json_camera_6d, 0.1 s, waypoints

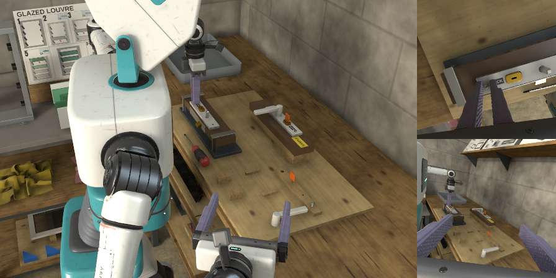R 80 128 927, 24 -48 85, 97 9 -22, 128. L -45 -143 1709, 0 83 56, 23 55 -81, 15. Base. Camera 933, 0 -83 -56
{"right": {"position": [0.080, 0.128, 0.927], "rotation": [-0.027, -0.872, -0.488, 0.972, 0.092, -0.218], "gripper": 0.128}, "left": {"position": [-0.045, -0.143, 1.709], "rotation": [0.973, -0.125, 0.191, 0.229, 0.546, -0.806], "gripper": 0.015}, "base": [0.000, 0.000, 0.000]}

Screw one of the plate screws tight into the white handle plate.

{"right": {"position": [0.081, 0.127, 0.928], "rotation": [-0.028, -0.873, -0.488, 0.971, 0.093, -0.221], "gripper": 0.128}, "left": {"position": [-0.046, -0.143, 1.708], "rotation": [0.862, -0.281, 0.423, 0.507, 0.485, -0.712], "gripper": 0.015}, "base": [0.000, 0.000, 0.000]}
